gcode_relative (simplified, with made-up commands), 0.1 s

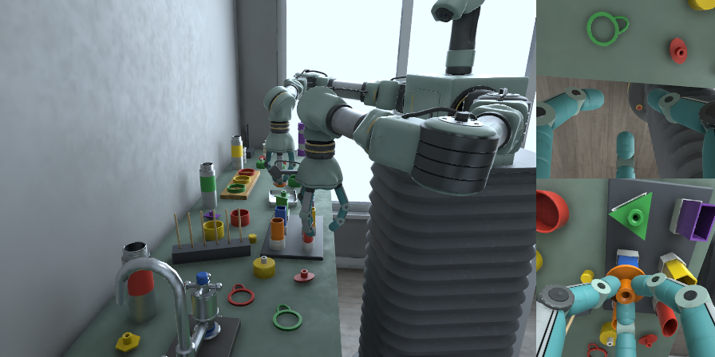R 471 -153 183, 0 0 -100, -83 56 0, 13, tips 0 -14 146, 13 7 146, -12 7 146. L 418 250 210, 0 0 -100, 42 -91 0, 46, tips 0 31 146, 27 -16 146, -27 -16 146. Base. Camera 543 961 546, -3 -95 -31, -100 4 -2

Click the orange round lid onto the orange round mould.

T1 G91 G1 X0.0 Y0.0 Z0.0 A0.0 B0.0 C0.0 S0.0
T2 G91 G1 X0.0 Y0.0 Z0.0 A0.0 B0.0 C0.0 S46.2
M100 (base) -1.1 -3.4 1.7
